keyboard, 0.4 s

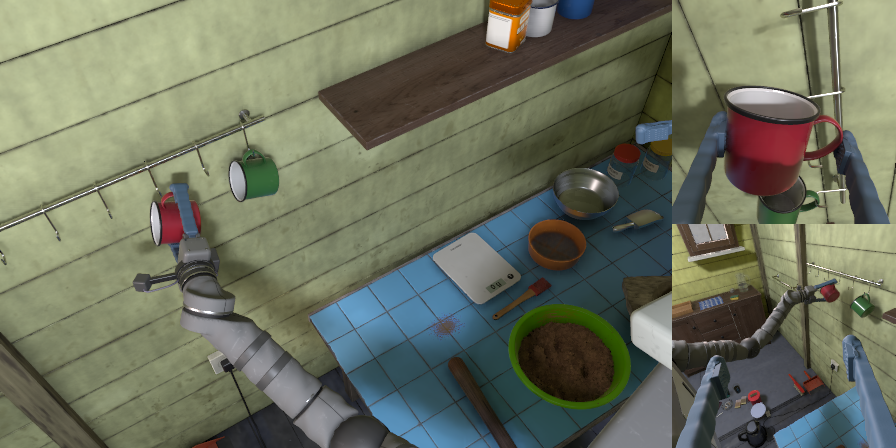R 398 627 608, -95 29 -9, -11 -3 99, 124. L -378 882 799, -38 6 92, 31 -93 19, 114. Camera 2016, -6 76 65, 100 8 0

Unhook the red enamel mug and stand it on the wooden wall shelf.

L> d85 r39 w5 k1 e4 j12 x9
